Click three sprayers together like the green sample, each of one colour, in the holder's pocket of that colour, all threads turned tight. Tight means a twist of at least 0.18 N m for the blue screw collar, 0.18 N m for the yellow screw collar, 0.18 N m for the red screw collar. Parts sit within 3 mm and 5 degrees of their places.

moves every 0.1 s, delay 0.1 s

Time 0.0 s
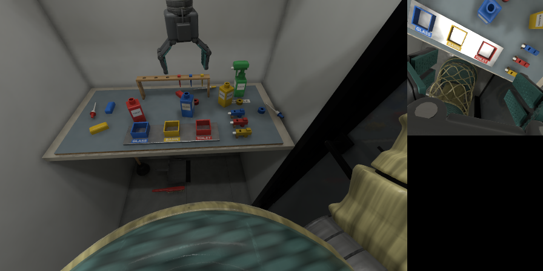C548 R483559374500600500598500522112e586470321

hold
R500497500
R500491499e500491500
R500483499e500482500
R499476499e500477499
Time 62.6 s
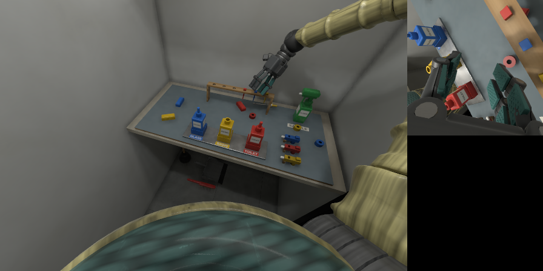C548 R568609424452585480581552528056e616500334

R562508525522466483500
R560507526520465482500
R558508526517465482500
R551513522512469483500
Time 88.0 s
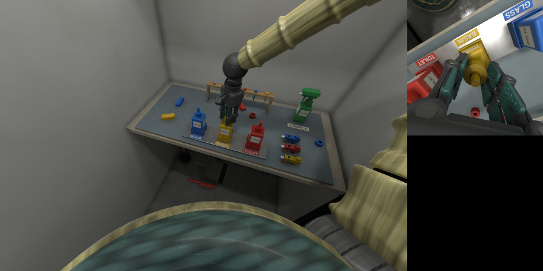C548 R524619381500600500467500594034e598483330

R499501500501558500500
R500501500500558500500
R500501500500558500500
R499502500500558499500
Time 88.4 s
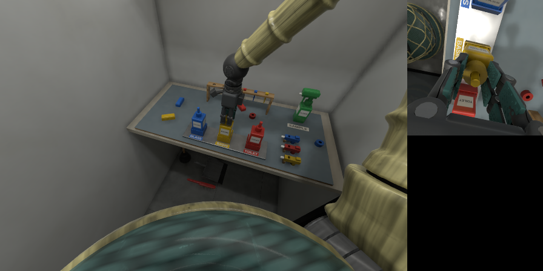C548 R524619381499600500551500586034e580472325

R499502500500558499500
R500502500500558499500e453488490
R501502500500558500500
R500502500500558500500
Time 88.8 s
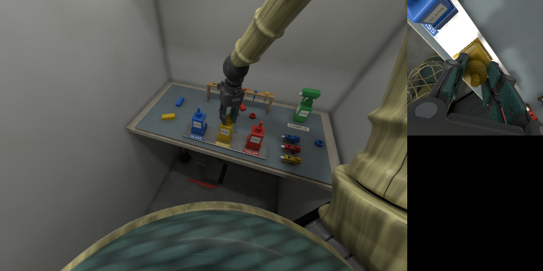C548 R525619382500600500599500515034e559464321

R499502500500557499500
R499502499500557499500
R500502499500558499500
R501502500500557500500
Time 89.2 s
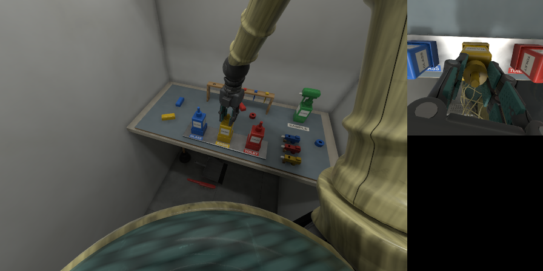C548 R525619382500600500576500434034e539462316

R500502500500558500500e456505494
R500502500500558499500
R499502499500558499500
R499502499500558499500
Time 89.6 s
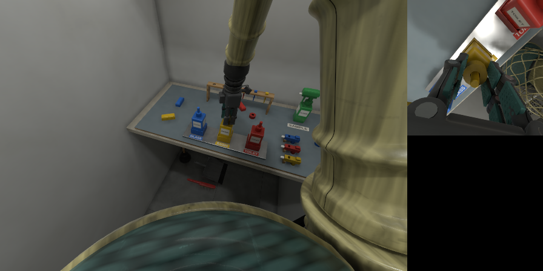C548 R525619382499600500509500400034e519463313

R500502500500554499500e469509496
R500502500500548500500e492503500
R500502500500544500500e496502500
R499502500500541500500e498501500
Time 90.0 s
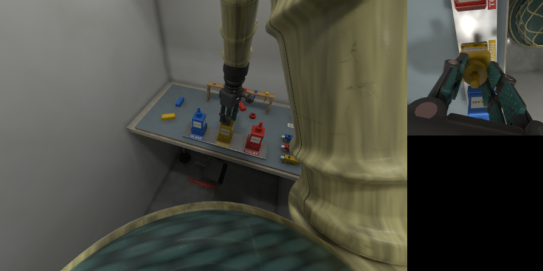C548 R525619382500600500428500431034e506467311

R499502499501536499513e498501501
R499502499501522500500
hold
R501501500500501500500
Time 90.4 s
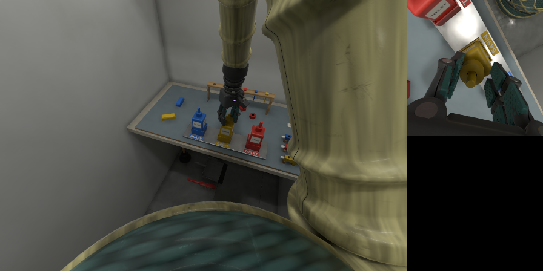C548 R524620382500600501405500467047e505467311

hold
hold
hold
hold
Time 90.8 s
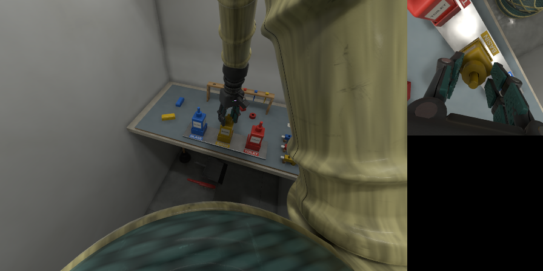C548 R525620382500600501405500467047e505467311

R500500499500501500500
R500500499500499500500
R500500500499483500500
R499500500499465500500e532492506
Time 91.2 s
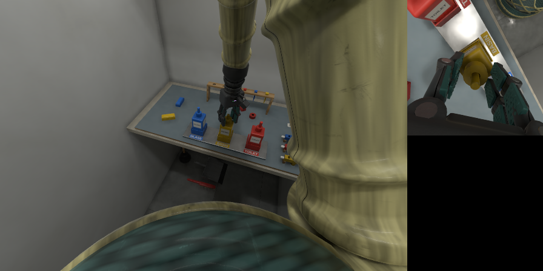C548 R525620381500600501407501464047e505467311

R500500500500451500500
R501499500500445501500
R499499500500442501500
R499499500500441500500e547495509
